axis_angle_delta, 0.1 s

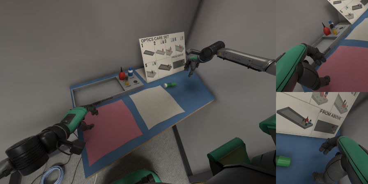R 521 -577 115, -1 0 -100, 90 -44 -1, 56, tips 15 11 124, 23 82 126, 6 82 126, -9 40 66, -21 39 59. L 405 48 82, 26 -33 -91, -84 38 -38, 36, tips 14 -22 124, 24 -72 126, 6 -72 125, -10 -40 66, -22 -39 59. Base. Head -23 40. Camera 125 -33 494, 64 -29 -71, -38 -92 4

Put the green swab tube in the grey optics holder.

right position: 0.0 0.5 -0.1; rotation: -0.77 0.32 0.55 1.8; gripper: 5.6; thumb: 0.0 0.0 0.1; index: 0.0 0.0 0.0; middle: 0.0 0.0 0.0; ring: 0.0 0.0 0.0; little: 0.0 0.0 0.0
left position: 0.0 0.0 -0.1; rotation: 0.71 0.57 -0.41 0.2; gripper: 3.5; thumb: 0.0 -0.1 0.0; index: 0.0 0.0 0.0; ring: 0.0 0.0 0.0; little: 0.1 -0.1 0.0
base: 0.0 0.0 0.0
head: 0.1 -0.1
